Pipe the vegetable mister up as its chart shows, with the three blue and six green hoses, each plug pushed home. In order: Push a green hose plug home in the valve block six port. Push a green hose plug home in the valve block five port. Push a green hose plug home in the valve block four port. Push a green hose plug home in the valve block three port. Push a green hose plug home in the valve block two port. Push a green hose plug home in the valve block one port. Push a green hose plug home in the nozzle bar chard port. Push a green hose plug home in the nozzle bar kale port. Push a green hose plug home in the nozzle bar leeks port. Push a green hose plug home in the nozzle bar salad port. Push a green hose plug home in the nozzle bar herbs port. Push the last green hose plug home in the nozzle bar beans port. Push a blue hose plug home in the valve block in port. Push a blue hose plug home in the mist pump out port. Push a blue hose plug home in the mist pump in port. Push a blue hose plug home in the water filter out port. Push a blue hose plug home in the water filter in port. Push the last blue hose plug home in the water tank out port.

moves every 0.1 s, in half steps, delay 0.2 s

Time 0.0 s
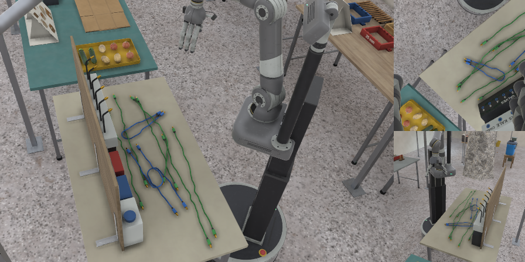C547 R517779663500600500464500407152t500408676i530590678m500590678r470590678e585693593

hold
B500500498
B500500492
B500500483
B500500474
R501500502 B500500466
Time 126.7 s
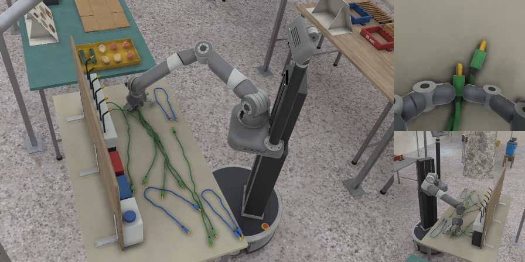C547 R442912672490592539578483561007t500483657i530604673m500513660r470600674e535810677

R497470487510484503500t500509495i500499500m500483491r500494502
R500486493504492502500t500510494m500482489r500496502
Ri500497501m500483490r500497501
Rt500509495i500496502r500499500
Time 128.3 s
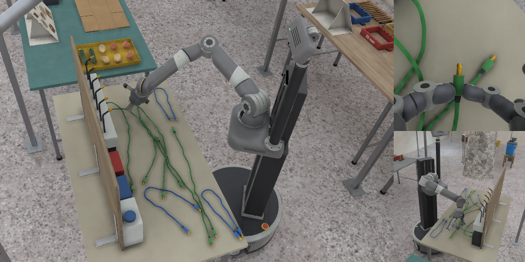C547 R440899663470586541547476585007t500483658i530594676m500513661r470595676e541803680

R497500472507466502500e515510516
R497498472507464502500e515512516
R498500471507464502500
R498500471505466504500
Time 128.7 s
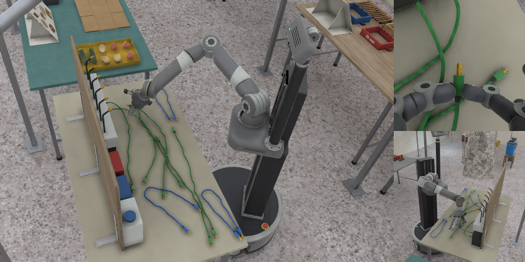C547 R439899656459583537523470593007t500483658i530594676m500513661r470595676e543805682

R497498472505466504500
R497498472505466504500e520516520
R497496472506466505500e521520521
R498496474506466505500
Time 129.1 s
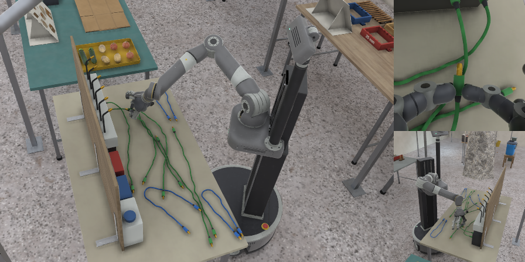C547 R438899650448581529498465594007t500483658i530594676m500513661r470595676e547806686

R495496474506468505500
R490496477509472506500
R481500482516482505500e484508492
R473504485524492505500e461506475
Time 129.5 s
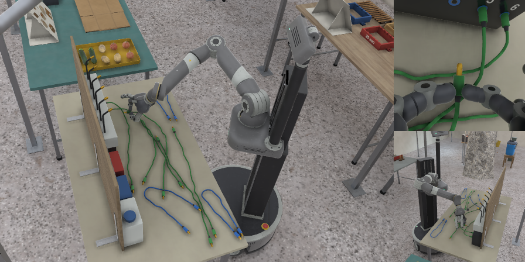C547 R437898643440578519476460588007t500483658i530594676m500513661r470595676e550809689

R466508488531500504500e440504458
R462508494535504506500t500518489m500471479r500499500
R460506493535506506500t500516490i500499500m500473482
R461506492535506506500t500518488m500471479
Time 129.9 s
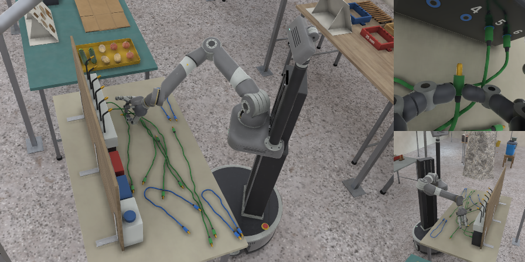C547 R431899640436572526470445578007t500483658i530594676m500513661r470595676e543811684

R462506494536506508500t500519487i500501500m500469476e437516437
R466506496532506508500i500501500e445526444
R475504494522506506500
R485502497515504503500r500501500
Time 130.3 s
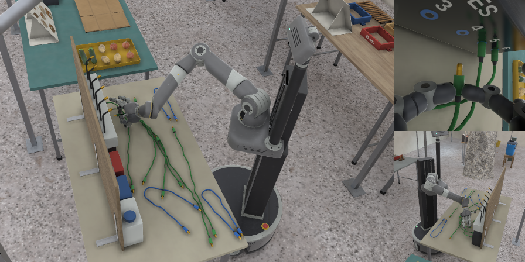C547 R423900639434559546476425561006t500483658i530594676m500513661r470594676e528812671

R494500499t500518488m500471478r500500501
Rt500515491i500496502m500475483r500496502
Rt500511493i500493503m500480487r500494502
Rt500509495i500496502m500483490r500497501
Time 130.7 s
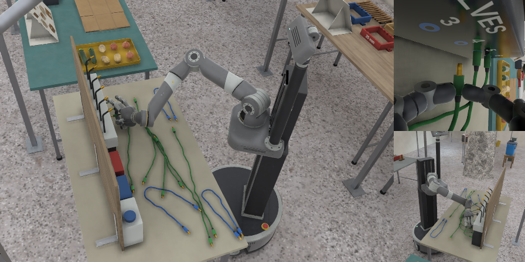C547 R419900639434551555480417552006t500483658i530595676m500513661r470595676e522815664

Ri500501500r500501500
Rt500509494i500503498r500503499
hold
Ri500502499r500502499
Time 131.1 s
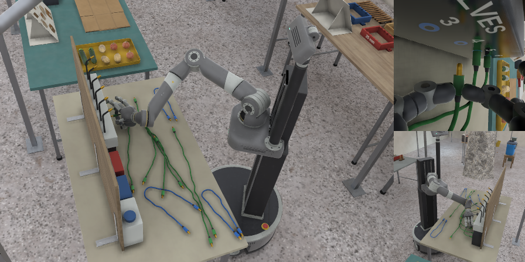C547 R419900639434551555480417553007t500483659i530590678m500513661r470591678e522815664

hold
hold
hold
hold
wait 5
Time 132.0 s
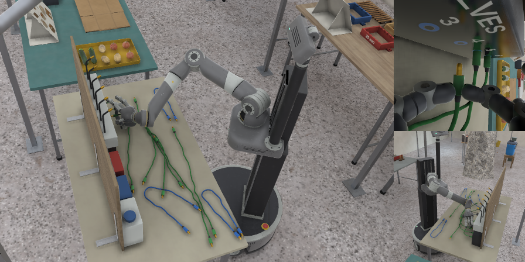C547 R419900639434551555480417553007t500483658i530594677m500513661r470593677e522815664

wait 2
R481500495500502497500
R466500488501506494500
R470500487502504496500
R482498493t500511494i500501499m500482489r500501499
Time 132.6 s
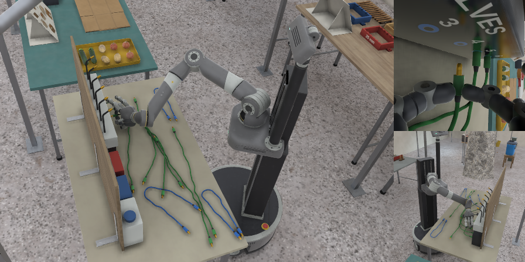C547 R417900639434551555480417553007t500483658i530594677m500513661r470593677e521816663

R490498497t500510494m500484490
R493500498
R492500496
R493498498
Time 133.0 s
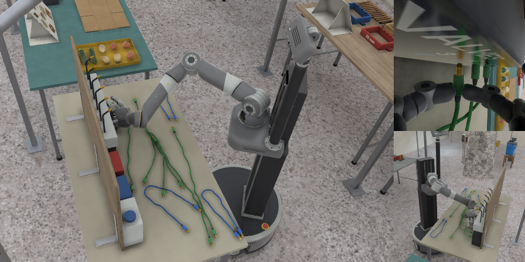C547 R413900637436552557479417552007t500483658i530594676m500513661r470594676e518817658

R495498496e499506498
R495496494e499504498
R494496492m500482489e498504497
R492498493t500512492m500479486
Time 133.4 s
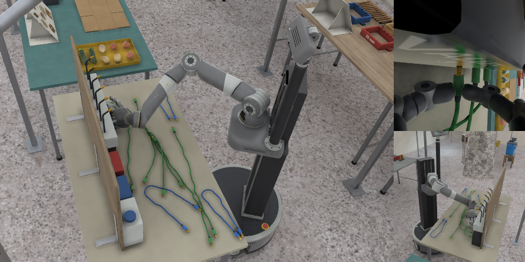C547 R411900636436552557479417552007t500483658i530594676m500513661r470594676e518818658

R489500496t500514491m500476484
R488500497t500516490m500474482
R490500497t500518488m500471479
Rt500520487m500469477
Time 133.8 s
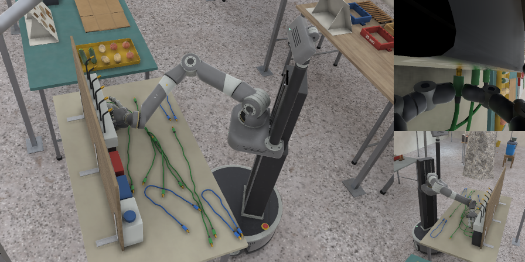C547 R410900635436552557479417552007t500483658i530594676m500513661r470594676e517818657

hold
hold
hold
R497500500t500515490m500475483
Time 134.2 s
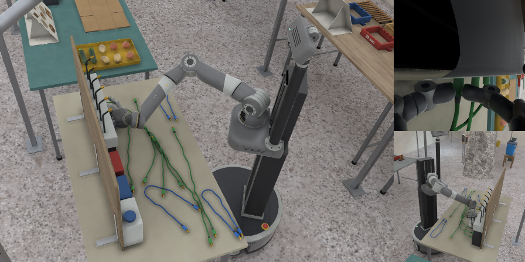C547 R410900635436552557479417552007t500483658i530594676m500513661r470594676e517818656

Rt500505497m500491495
Rt500499500m500501500
R498500501t500498500m500502500
R500502503498492507500t500496500m500504500
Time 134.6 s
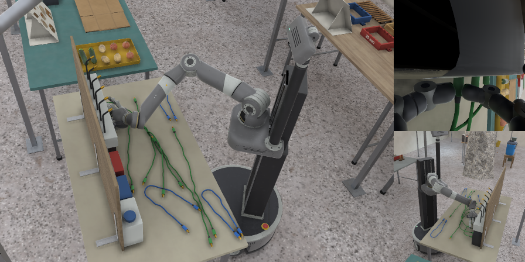C547 R410900635436552557479417552007t500483658i530594676m500513661r470594676e517818657

R499504506496482511500t500495500m500505500
R499504508495478514500t500494500i500514493m500506500r500514493
R499502508494478515500i500520489m500504499r500520489
R500504507494478515500t500498499
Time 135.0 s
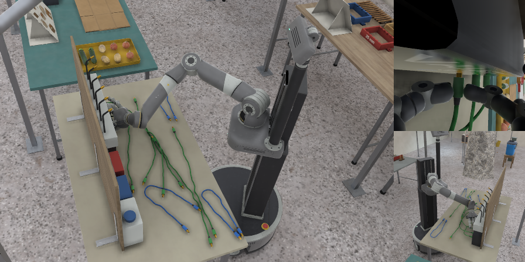C547 R409900635431550552479417552013t500479658i530594676m500516661r470594676e519818660

R502504506495480514500t500502499i500514490r500515490e530512543
R502502503496486508500t500502500i500511492r500512491
Ri500509493r500509493
R500500500i500506495r500505496
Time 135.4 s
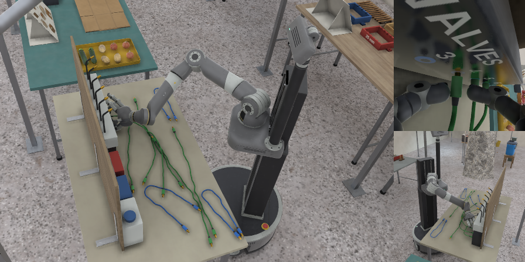C547 R409901636419544539480417552020t500476658i530614665m500520660r470615665e525819669

Rm500496500
Rm500495500r500501499
Rm500495500
Rm500495500
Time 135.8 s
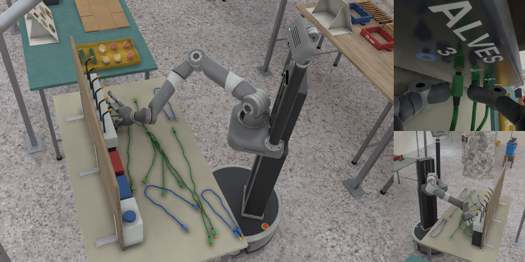C547 R409901636417543536479417552018t500477658i530622659m500519660r470624657e526819670

Rm500495500
Rm500495500
Rt500504498i500501499m500494497r500501499
Rt500512494i500496503m500484489r500498502
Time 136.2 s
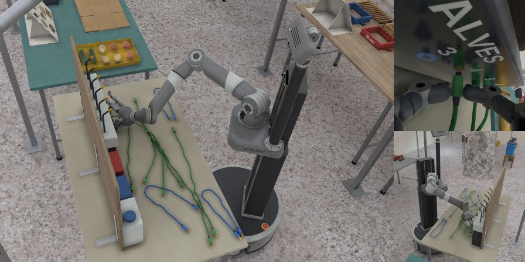C547 R409901636417543536479417552013t500477658i530622659m500514661r470623658e526819670

Rt500519489i500493506m500475481r500494505
Ri500492506m500475481r500491507
Rt500515493i500492506m500478486r500490508
Rt500511495i500492505m500482490r500490507
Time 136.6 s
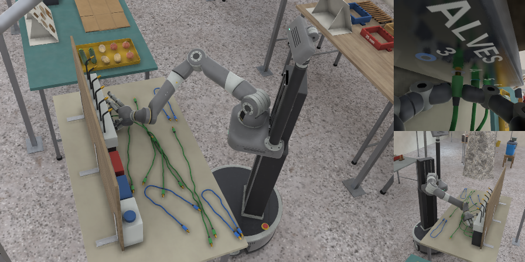C547 R409901636417543536480417552008t500480657i530619661m500512659r470620661e526819670

Rt500508497i500492505m500486493r500495503
R500500500i500492505
Ri500492505r500498501
R496500498i500492505m500485491r500496502
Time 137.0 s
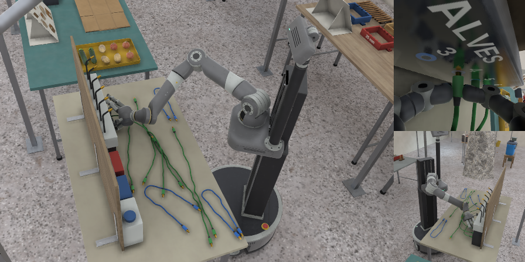C547 R409901636417543536480417552008t500480657i530609668m500512660r470607671e526819670

R492498496i500491504
R488498494t500509496i500493503m500484491r500496502
R485498494t500511495m500481489r500496502
R484498492t500513494m500478487r500496502
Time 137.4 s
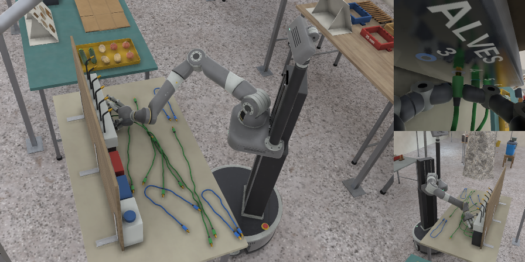C547 R409901636417543536479417552008t500480657i530599674m500512660r470603673e526819670

R481498492t500515492m500476484
R480498490t500517491m500473482r500497501
R477498490t500518490m500471480
R479498489t500518491r500497501
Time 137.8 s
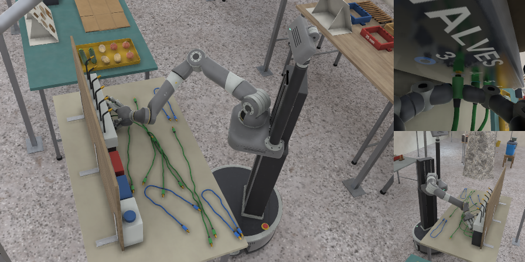C547 R408901636417543536479417552008t500481656i530595676m500512659r470599675e525819669

R486496488m500471481r500497501
hold
hold
R496496495
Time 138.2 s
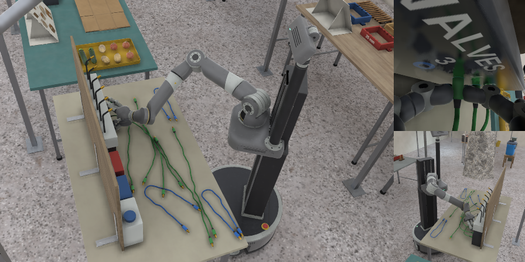C547 R406901636417543536479417552007t500481655i530595676m500512658r470596676e525820669

R505496496
R505496496
hold
hold
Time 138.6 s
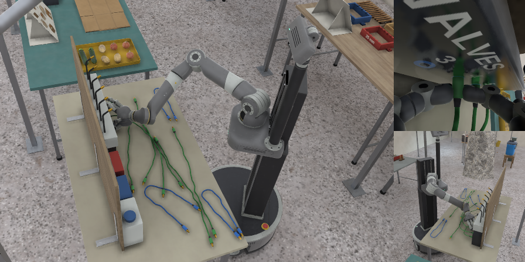C547 R407901636417543536480417552007t500481656i530595676m500512659r470594676e525819669

Rt500509495m500483490
R500498497t500499500m500499500
Rt500498500m500501500
Rt500498500m500502500
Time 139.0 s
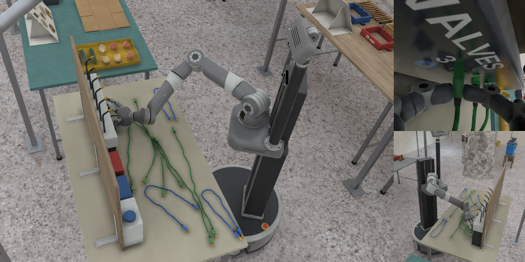C547 R407901636417543536480417552008t500481657i530595676m500513660r470594676e525819669

R499498498t500497499m500502499
Rt500493500i500508496m500509499r500509496
Rt500492500i500518490m500510499r500517491
Rt500496501i500520488m500507500r500517490
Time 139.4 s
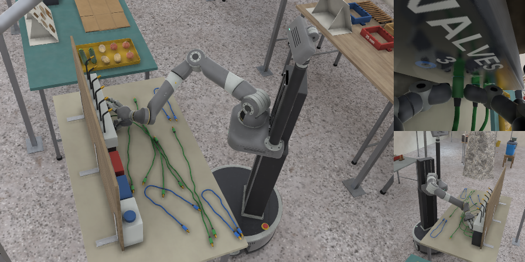C547 R407901635417543536479417552015t500478657i530595676m500516660r470595676e525819669

Rt500500501i500519488r500516489
Rr500514490
R500500500i500508494r500511492
Ri500504496r500507495
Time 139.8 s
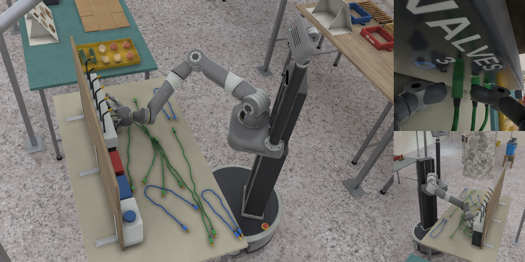C547 R407901636417543536479417552027t500473657i530619662m500524660r470615665e525819669

Ri500502498
R500498500i500503497r500501499
R503498500i500505495r500502498
R510498500i500505496
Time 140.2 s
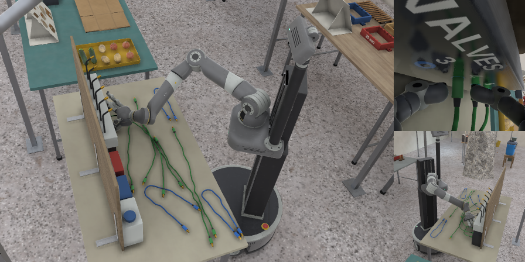C547 R407901636417543536479417552027t500474658i530620661m500524660r470623659e525819669

R524492499497500500500e510498513
R539482495494500499500i500506494e521484521
R547470489490502497500i500506494e525468519
R552464486488506494500i500503497e525464516
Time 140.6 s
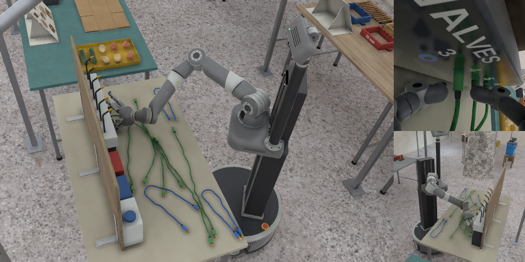C547 R411900635418544535479418554027t500474658i530620661m500524660r470623659e526818670

R542468493485514494500i500500501
R530478507487522493500
R519486518487530493500
R515488523487534493500i500499501
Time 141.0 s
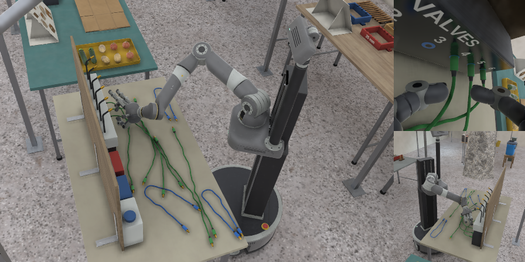C547 R421893634422550536481425563027t500474658i530626656m500524660r470623659e532811674

R513490527488534491500e489492486
R512490529488534491500
R513494527487536493500
R513492527486536495500
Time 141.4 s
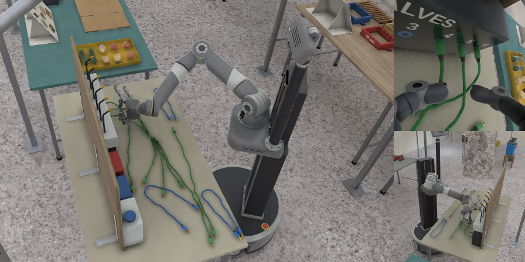C547 R425890640435558548493432573027t500474658i530624657m500524660r470623659e531808672

R512494529486536495500
R513498530486534495500e491498489
R515500529488534497500e493500490
R515500529486536498500e496494491
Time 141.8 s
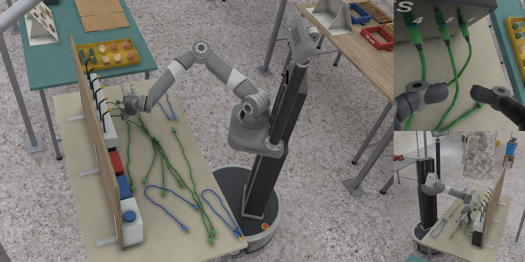C547 R428889646451566557511440579027t500474658i530625657m500524660r470623659e529805669

R513500527486534498500e496494491
R513500530486534498500e495498494
R513500530486534498500
R513498527486534501500
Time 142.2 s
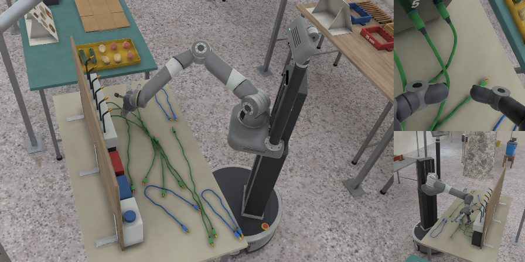C547 R432890653467573560532449580027t500474658i530625657m500524660r470623659e528804667

R513498527487532503500
R515500529487532503500
R513500530485534504500e504502505
R513500530485534504500e506502508
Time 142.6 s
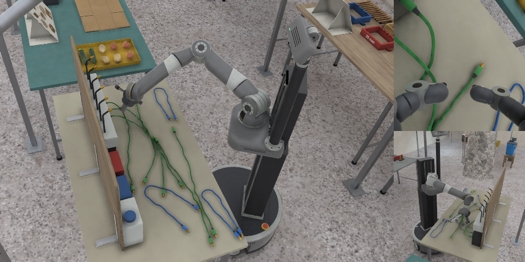C547 R435890659481579558552458574027t500474658i530625657m500524660r470623659e528803667

R515502529485532504500e506500508
R515504529486532505500e507502510
R515510529488532507500
R514518532488532507500
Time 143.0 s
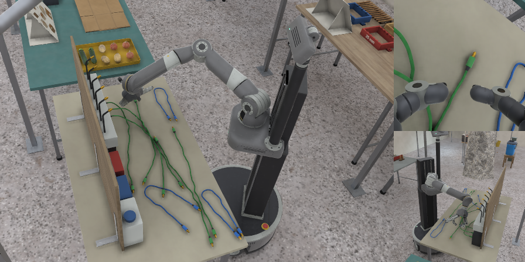C547 R438890665492585552571468563027t500474658i530625657m500524660r470623659e530803668

R514522532488532507500
R514526532489532509500
R515526529489532509500e513514520
R513522527490530510500e514514522
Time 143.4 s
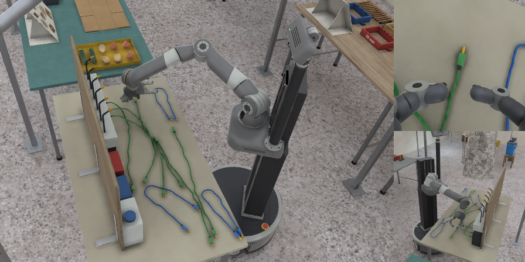C547 R442894672499589545586478545027t500474658i530625657m500524660r470623659e532804671

R511518524492524509500
R509514516495516506500
R505508506496510505500
R502504503498504501500
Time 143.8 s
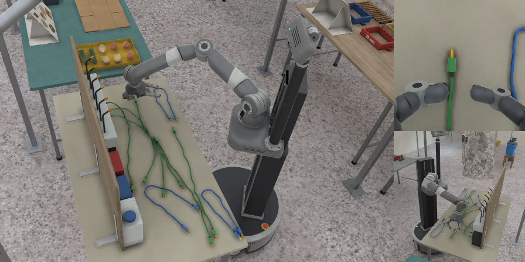C547 R444899678502592538595487527027t500474658i530625657m500524660r470623659e534806675

hold
hold
hold
R496508505500498500500
